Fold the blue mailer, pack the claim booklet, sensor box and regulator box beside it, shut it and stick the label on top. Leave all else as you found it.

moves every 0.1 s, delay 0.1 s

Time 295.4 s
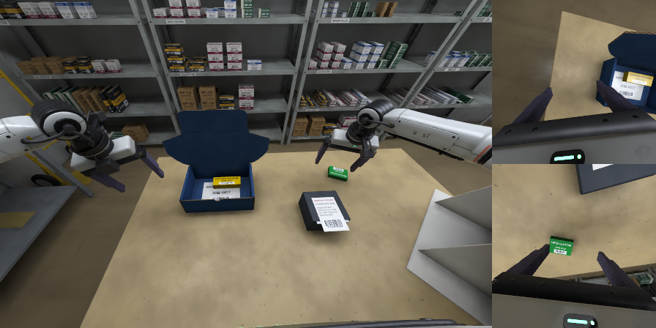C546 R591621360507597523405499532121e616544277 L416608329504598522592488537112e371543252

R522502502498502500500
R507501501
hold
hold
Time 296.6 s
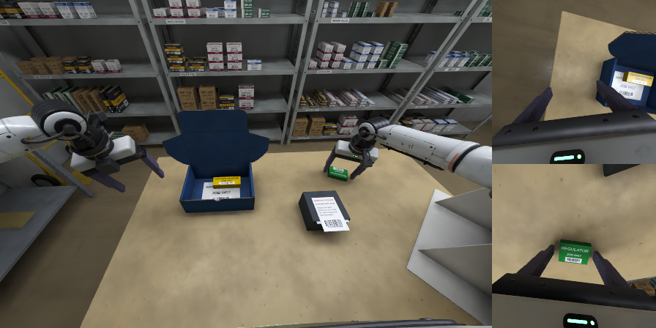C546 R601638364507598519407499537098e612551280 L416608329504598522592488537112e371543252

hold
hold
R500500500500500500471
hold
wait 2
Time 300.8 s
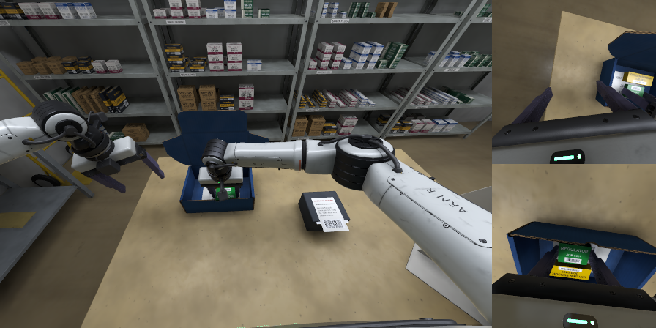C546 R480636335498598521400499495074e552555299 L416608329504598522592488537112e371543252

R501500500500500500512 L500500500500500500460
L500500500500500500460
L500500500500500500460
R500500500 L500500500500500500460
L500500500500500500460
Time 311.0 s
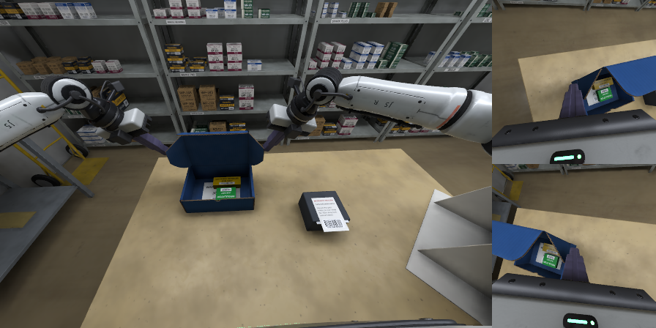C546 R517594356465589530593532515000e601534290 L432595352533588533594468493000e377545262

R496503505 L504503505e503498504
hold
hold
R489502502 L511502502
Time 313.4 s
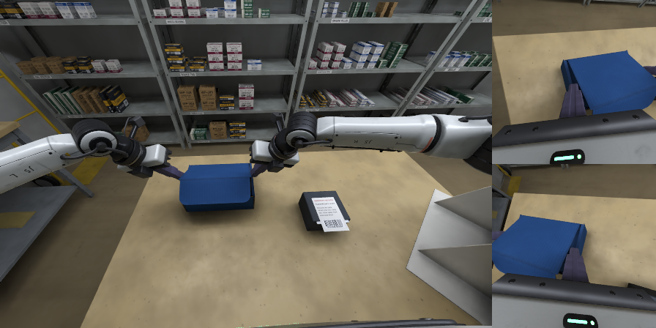C546 R507611340465589531594531515000e598538292 L444611337532588535595468494000e374550257

R505499500500499500500
hold
hold
R501494518497500502500 L498480491501500499500e494489492
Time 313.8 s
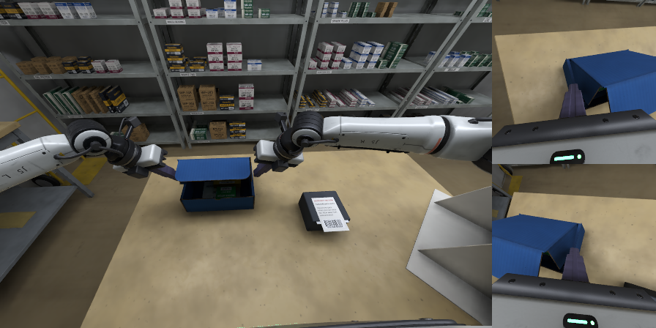C546 R509611341465588531594532516000e600539290 L442611337532588534594468493000e373550255

R502488537494499503500 L497460481502501498500
R502485544493499503500 L497451478502501497500
R499486542493500503500 L499453478501501497500
R487489537493500504500 L507455478501502497500
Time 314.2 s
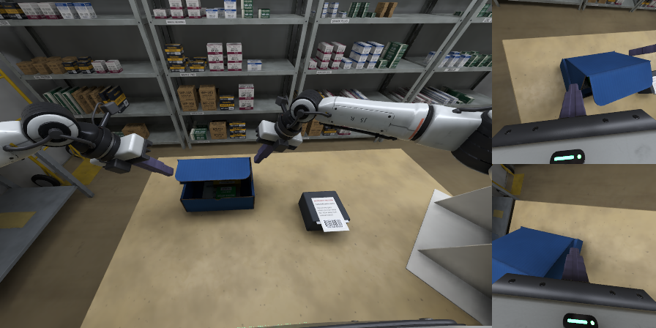C546 R509606355461589522592536514000e595539293 L441595330536586536593465492000e369545249

R473494529492499504500 L518460479501502497500
R462500516493499504500 L533475485501502497500
R455504505494500503500 L546490491501502497500
R453507499494500503500 L553499494502501497500e515500530
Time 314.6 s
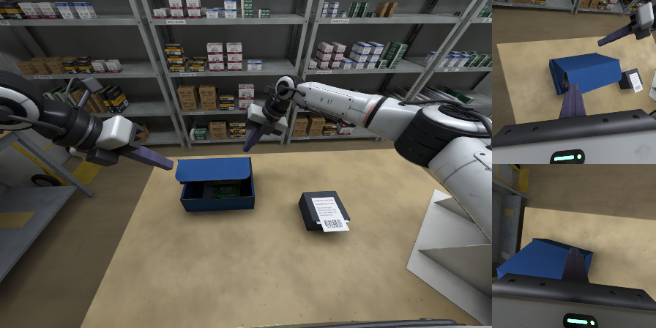C546 R497604365455589511589544510000e577541300 L451581322540584537592462489000e368541248

R452508495494500503500 L553504496502501497500
R454511489494500503500 L551512500502502496500
R459512485495500503500 L546520503
R476511486497500502500 L528529503501501498500
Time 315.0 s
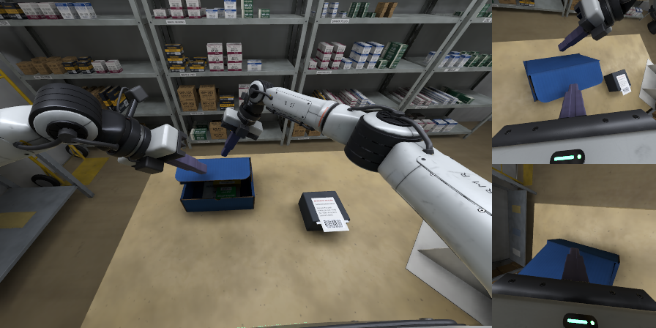C546 R478607363452588503587548507000e556544301 L471584321543582538590459486000e376543262

R492507491 L509535503
R500503495 L500532502
R500502497501500500500 L499527504
R501502499 L498525508
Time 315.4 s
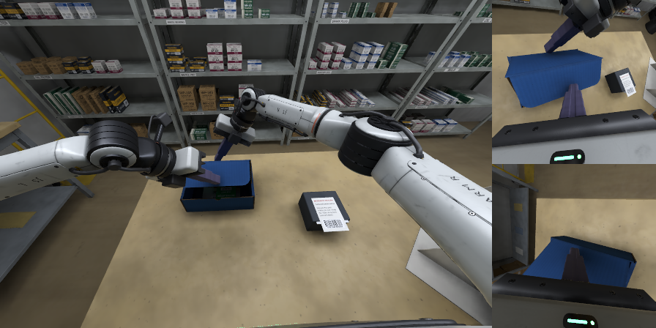C546 R472611358450587501587550505000e554547301 L479598322545580538589457485000e380550265

R501502499501500500500 L498523511
R500502498 L498521509
R500503497501500500500 L500519505
R500503497 L500518502
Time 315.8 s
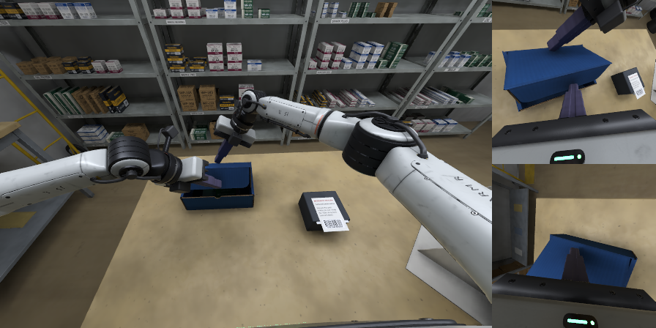C546 R472611357450587502587549506000e556547301 L478607325545580538589457485000e381554265

R500503497502500500500 L500516500e501503500
R500504498 L500513497
R500504498501500500500 L500509495
R500504498501500500500 L500506493
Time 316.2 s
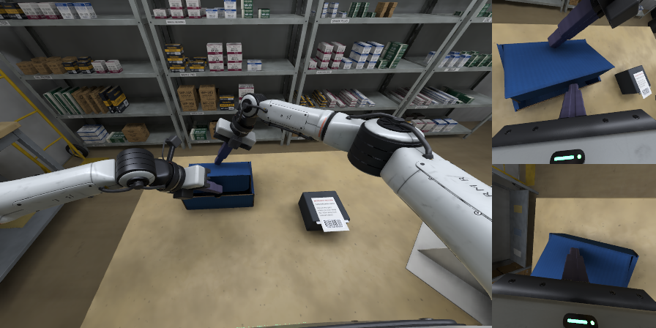C546 R472613356450587504587549507000e559547301 L478613325545580538589457485000e381556265

R500505497502500500500 L500501492
R500506497 L498487484
R500508497501499500500 L497473479
R500510496502499500500 L498470488
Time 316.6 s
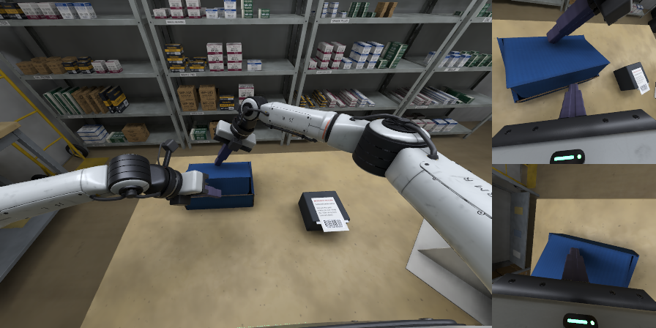C546 R472613356450586507586550508000e561548301 L478610319545580539589457485000e379556263

R500511496 L500477505
R500511497500500499500 L499493525
R502505498501500499500 L498510536
R515494500 L499523531
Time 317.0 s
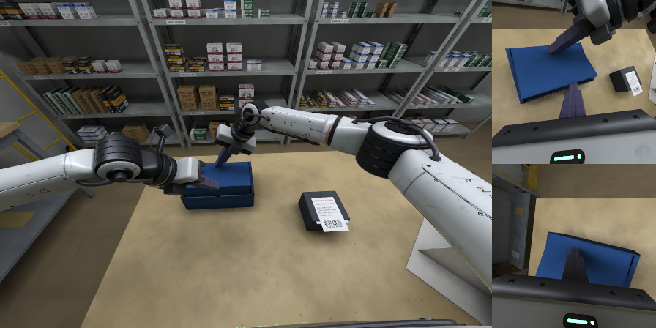C546 R472615355450586509586550510000e563548301 L477604324545581539589457485000e379552264

R530484500 L499530521
R540476500 L500529510
R544476497 L500526503
R546481495e542487490 L500519501
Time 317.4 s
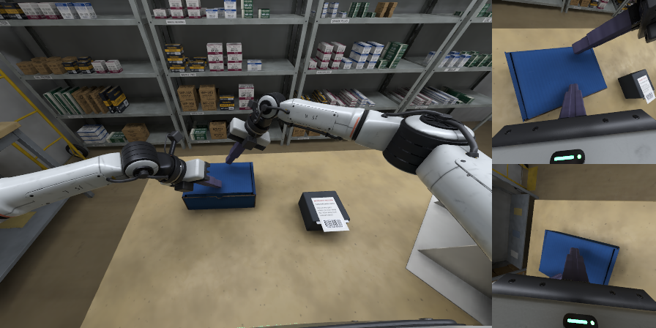C546 R485608354450586510587549510000e574545300 L477615331545581538589457485000e382557266

R545487492
R537491491 L499492500
R526494491 L499480500
R513496494 L500481501
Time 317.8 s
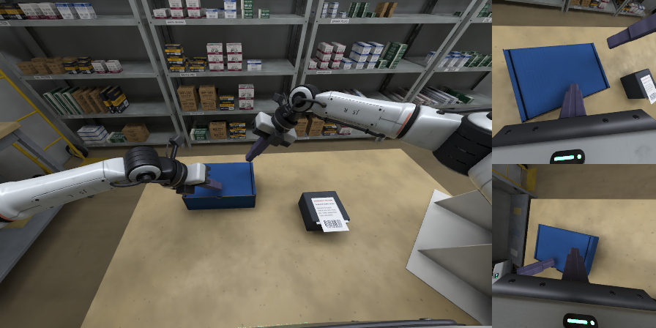C546 R503603351450586510586549510000e591541295 L477616331545580538589457485000e382558266

hold
L500499500
hold
R505500499500500499540
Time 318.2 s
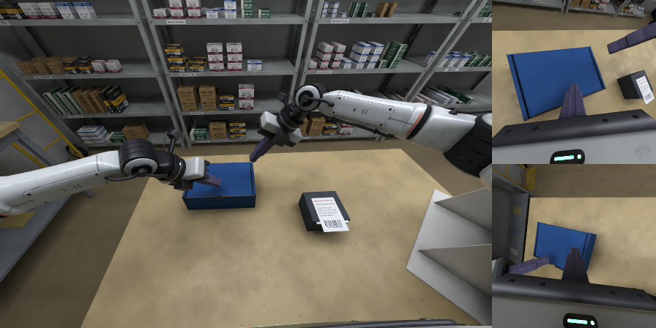C546 R505602350450586510586549510000e595541293 L477612331545580538589457485000e382556266

R526495494501504494540
R549490489503508489540
R560486485504509487540
R562487484503509486540
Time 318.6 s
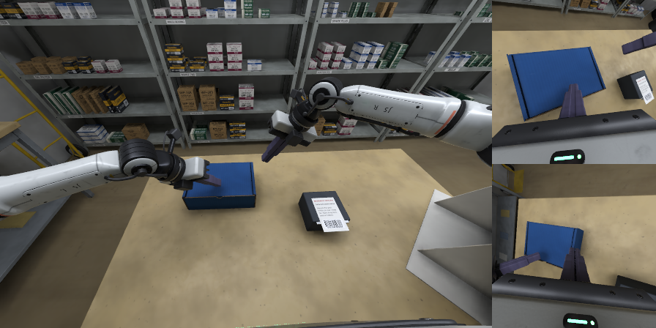C546 R519599347461590516592539505012e602537289 L477612331545580539589457485000e382556266

R561487485503509485527e527481476 L500500500
R561487485503509485500e526482474
R562486484503509486500
R562486484503510486500
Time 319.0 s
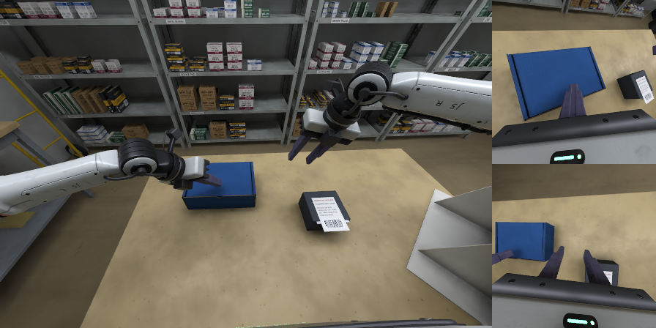C546 R546593340483595525598519493050e615529278 L477612331545580539589457485000e382556266

R562487484503510485500
R562486484503509485500
R562485484503509485500
R562485484503510485500
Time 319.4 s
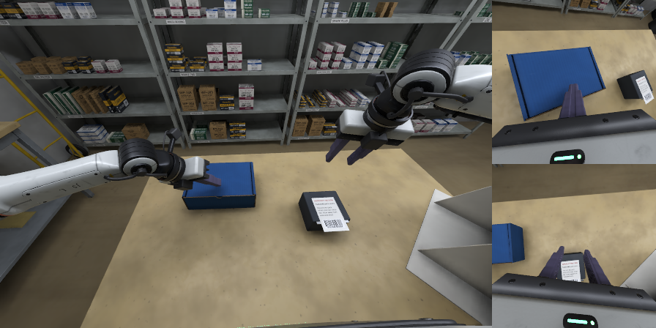C546 R569587334504595531598502482050e625527265 L477612331545580538589457485000e382556266

R562484483503510485500
R562484483503510485500e514501471
R562484483503510486500
R562484483503510486500
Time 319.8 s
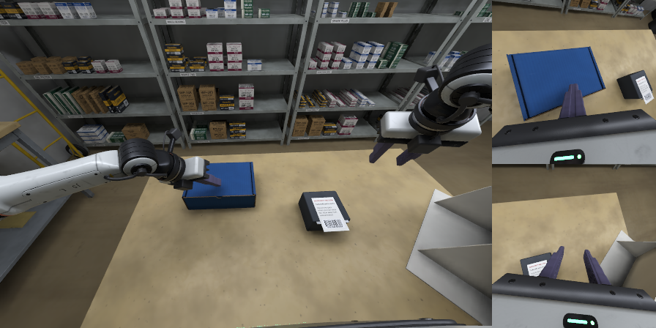C546 R599580325531589534592481466050e632529253 L477612331545580539589457485000e382556266

R562484483503510485500
R562483483504509485500
R562482482504509485500
R561482482503510485500
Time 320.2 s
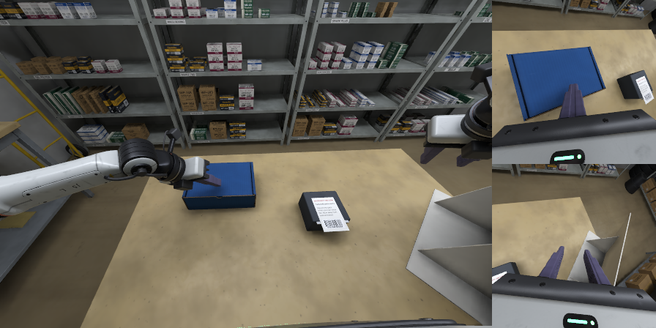C546 R626573318553578533581466452050e636533240 L477612331545580538589457485000e382556266

R558483483503510486500
R555484484503509486500
R552485484503508487500
R545487486503507489500
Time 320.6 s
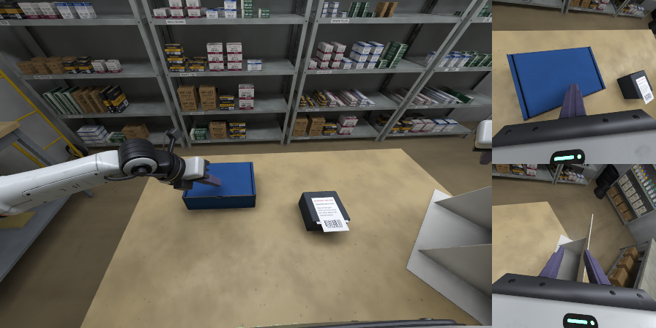C546 R650566310571564528565454440050e638538229 L477612331545580539589457485000e382556266

R527492492502505493500
R509497497
hold
hold
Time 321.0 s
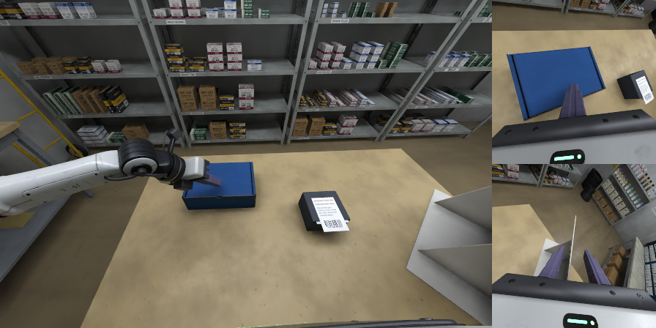C546 R660563307578558525558450435050e638540224 L477612331545580539589457485000e382556266

R507515496e499507490
R514529492e499511482
R517531491
R516528492
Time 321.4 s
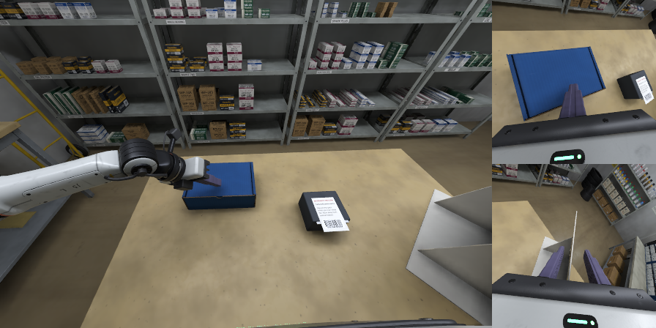C546 R664570305578558525558450435050e637543220 L477612331545580539589457485000e382556266

R513522495
R510515497
R505508498
hold
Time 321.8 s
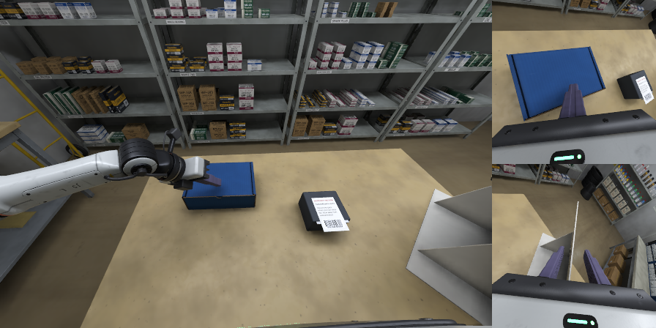C546 R669579303578558525558450435050e637544214 L477612331545580539589457485000e382556266

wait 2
R500500500500500500460
R500500500500500500460
R500500500500500500460
hold
R500500500500500500460
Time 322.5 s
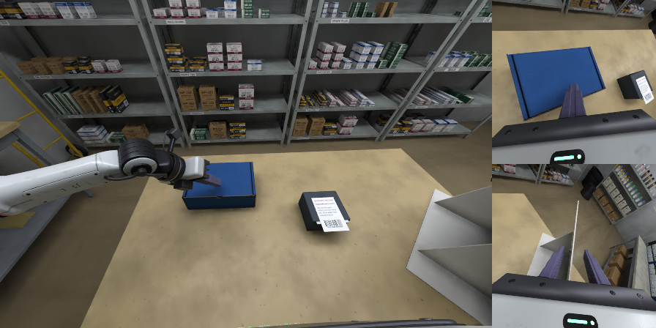C546 R669579303578558525558450435049e637544214 L477612331545580539589457485000e382556266

hold
hold
hold
hold
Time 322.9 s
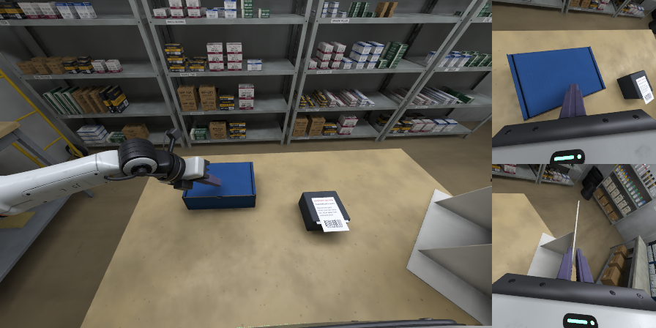C546 R669579303578558525558450435003e637544214 L477612331545580539589457485000e382556266

hold
R500498500
R500495500
R499490502500501500500
R494486510499506500500
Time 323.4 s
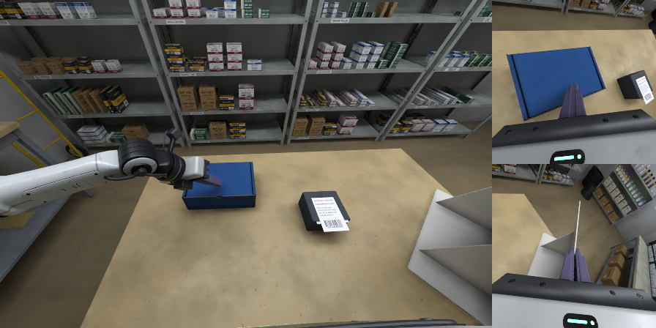C546 R669578303578558525558451435003e637544214 L477612331545580539589457485000e382556266

R488483520499512499500
R484487527500516498500
R483495529501517499500
R484499528500517499500e485478563
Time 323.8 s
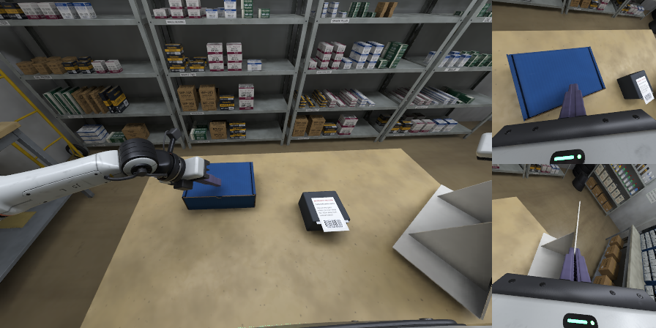C546 R665573310580558511546450427003e637538232 L477612331545581539589457485000e382556266

R483499528500517499500
R483498528500517498500
R482500527500516499500
R482501527500516499500e464491553
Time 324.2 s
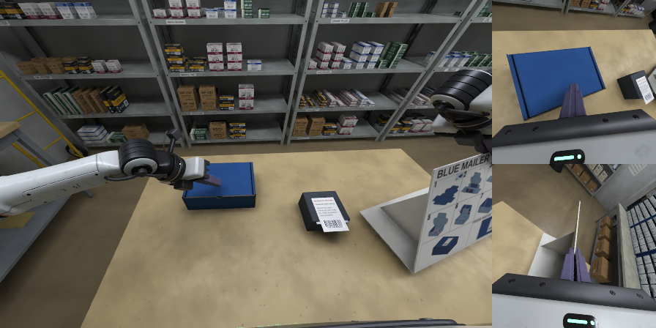C546 R658573322581558488524450417003e629530260 L477612331545581539589457485000e382556266

R484503525501516499500e461493549
R489510517501510499500
R495518507500503499500
R500514501
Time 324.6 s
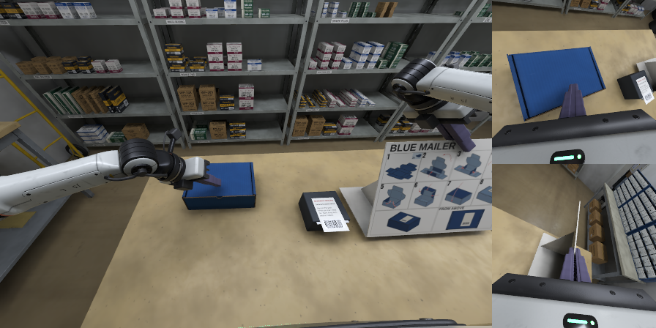C546 R651575332576558471504450413003e614528279 L477612331545580539589457485000e383556266

hold
R500499500500500500500
hold
hold
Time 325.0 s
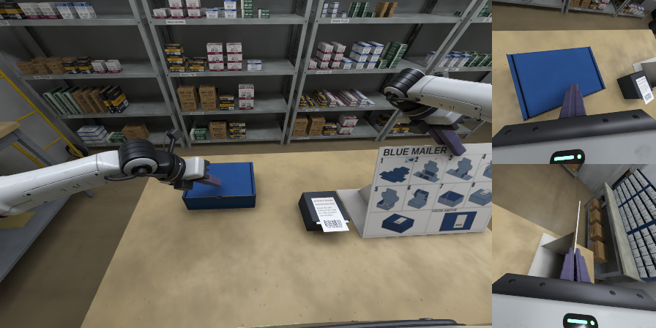C546 R651579333576557470504450413003e613530280 L477612331545580539589457485000e382556266

R500500499499501500500
R500500499500501501529
hold
R500499500500500500500
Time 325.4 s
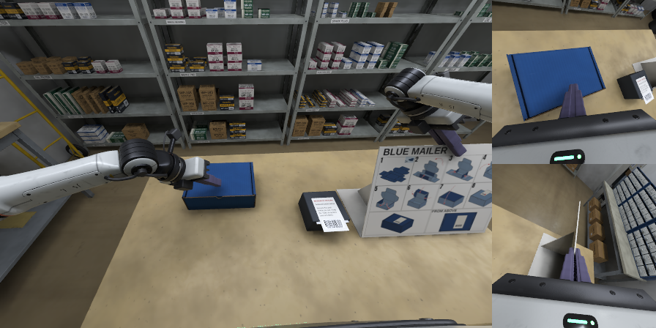C546 R651579333576558470503450413003e613530280 L477612331545580539589457485000e382556266

hold
hold
hold
R497488507
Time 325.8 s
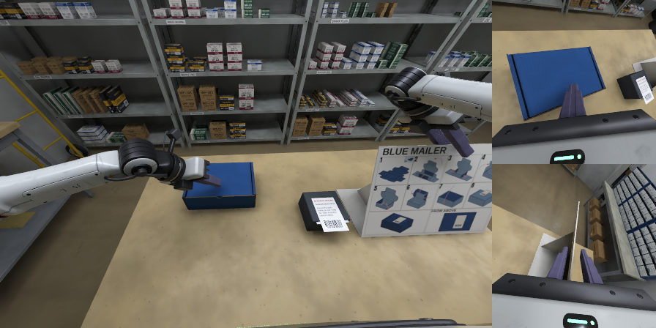C546 R651579333576558470503450413032e613530280 L477612331545580539589457485000e382556266

R493466520
R490449526
R490442522
R494454514
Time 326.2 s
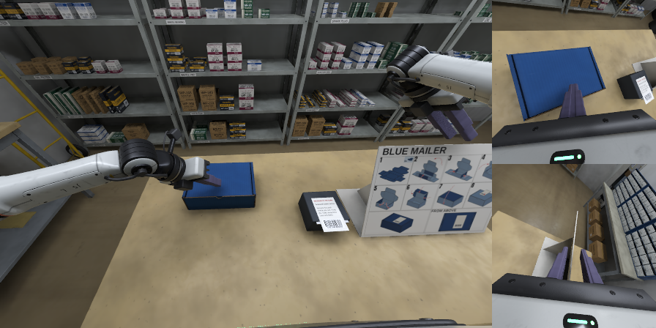C546 R649566340575558470503450413032e606525285 L477612331545580539589457485000e382556266

R498478506
hold
hold
hold
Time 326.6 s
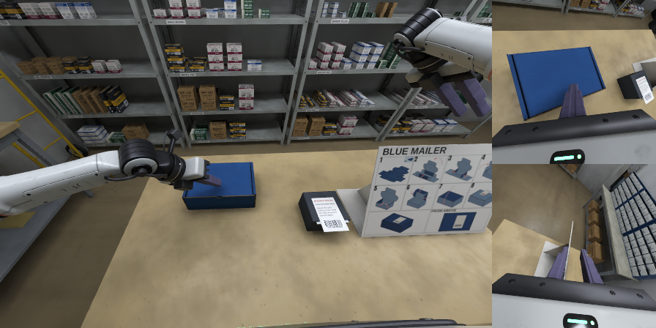C546 R647554343575558470503450413032e599520289 L477612331545580539589457485000e382556266

hold
B499500499
B493500490
B482500474
